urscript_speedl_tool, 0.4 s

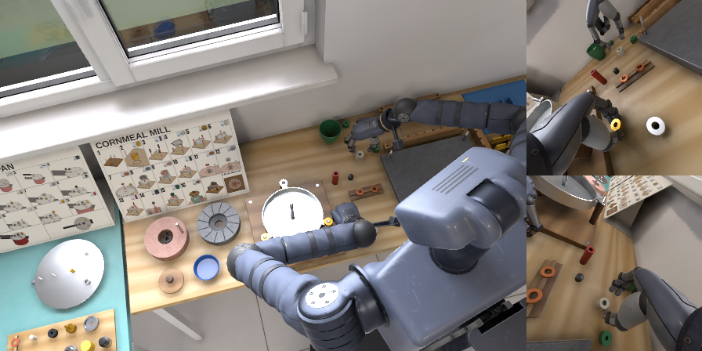R 208 1248 762, 0 100 0, -99 0 13, 35, tips 15 22 124, 24 72 125, 6 72 125, -10 40 66, -21 39 60. L 148 1292 519, 0 100 0, 22 0 -98, 16, tips 15 -32 124, 24 -63 126, 6 -63 125, -9 -40 60, -21 -40 55. Base. Camera 1307, -8 88 48, 100 9 0

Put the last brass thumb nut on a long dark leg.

speedl(in_tool([0.000, 0.000, 0.000, 0.00, 0.00, 0.00]), a=5) # right
rq_move(161) # right
set_thumb([0.000, 0.000, 0.000]) # right
set_index([0.000, 0.000, 0.000]) # right
set_middle([0.000, 0.000, 0.000]) # right
set_ring([0.000, 0.000, 0.000]) # right
set_little([0.000, 0.000, 0.000]) # right
speedl(in_tool([-0.001, 0.000, -0.056, 0.00, 0.00, -0.01]), a=5) # left
rq_move(249) # left
set_thumb([-0.003, 0.026, 0.009]) # left
set_index([0.000, -0.013, 0.004]) # left
set_middle([0.001, -0.012, 0.004]) # left
set_ring([0.000, -0.001, -0.003]) # left
set_little([-0.002, -0.002, -0.006]) # left
set_base([0.000, 0.000, 0.000])
